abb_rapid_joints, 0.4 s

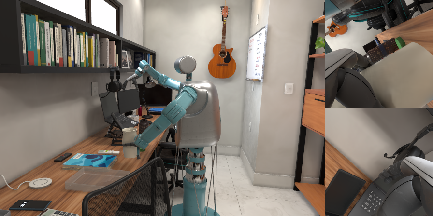R joints 110 41 -70 102 72 -97 57, 537 -184 1185, 0 0 -100, 100 0 0, 96, tips 15 -12 123, 21 106 124, 4 106 125. L joints 50 84 -88 111 15 38 -42, 405 255 897, 85 -45 -28, 45 89 -4, 96, tips 17 13 123, 22 -101 126, 4 -97 126. Torso joints 297. Camera -16 1672 1344, 16 -98 -15, -99 -16 2
T_ROB_R: MoveAbsJ [109.7,40.8,-70.2,102.0,72.3,-96.6,56.9], vmax, fine, tool0;
T_ROB_R: g_MoveTo 96.0;
T_ROB_R: Set_thumb [15.0,-12.0,123.1];
T_ROB_R: Set_index [21.2,105.6,124.3];
T_ROB_R: Set_middle [4.0,106.3,125.3];
T_ROB_L: MoveAbsJ [49.7,83.5,-88.4,111.1,14.6,37.9,-42.1], vmax, fine, tool0;
T_ROB_L: g_MoveTo 96.0;
T_ROB_L: Set_thumb [16.8,12.6,122.8];
T_ROB_L: Set_index [21.6,-101.3,125.7];
T_ROB_L: Set_middle [4.5,-96.7,125.8];
Set_torso [297.2];

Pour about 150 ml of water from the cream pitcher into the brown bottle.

T_ROB_R: MoveAbsJ [109.7,40.9,-70.1,102.1,72.3,-96.6,57.0], vmax, fine, tool0;
T_ROB_L: MoveAbsJ [61.0,75.2,-96.5,113.6,-0.4,40.2,-26.7], vmax, fine, tool0;
T_ROB_L: g_MoveTo 82.2;
T_ROB_L: Set_thumb [12.7,-23.4,126.8];
T_ROB_L: Set_index [20.1,-78.5,129.3];
T_ROB_L: Set_middle [4.0,-86.7,125.6];
